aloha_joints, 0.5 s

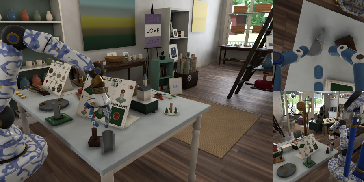R joints 27 15 -1 109 -7 54 -103, 420 -225 153, -1 -12 -99, 20 97 -12, 43, tips 0 -30 146, 26 15 146, -25 14 146. Torso joints 495. Base. Camera -66 -933 586, 67 67 -31, 70 -71 -1
[0.476, 0.258, -0.022, 1.899, -0.125, 0.938, -1.792, 0.30, 0.000, -0.030, 0.146, 0.026, 0.015, 0.146, -0.025, 0.014, 0.146, 0.495, 0.000, 0.000, 0.000]

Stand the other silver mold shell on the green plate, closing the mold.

[0.464, 0.281, -0.020, 1.903, -0.129, 0.913, -1.768, 0.29, 0.000, -0.028, 0.146, 0.023, 0.014, 0.146, -0.023, 0.013, 0.146, 0.495, 0.000, 0.000, 0.000]
